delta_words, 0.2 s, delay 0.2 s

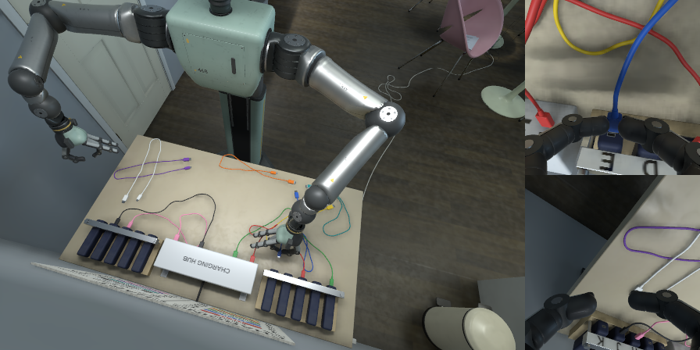R -634 827 488, 10 97 -22, 90 0 43, 26, tips 0 -23 129, 23 101 130, 0 21 130, -23 103 129. L 104 908 159, -23 91 -35, 95 12 -30, 7, tips 0 14 130, 23 -103 128, 0 -10 131, -23 -102 130. Base. Camera 966, 4 89 46, 100 -5 0

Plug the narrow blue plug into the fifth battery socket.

R left 1 near 1 tipaway 0 close 1t500500500i500502499m500500500r500500500 L left 9 down 16 near 21 tipnear 2 close 7t500489493i500500500m500515490r500498498 B500500500
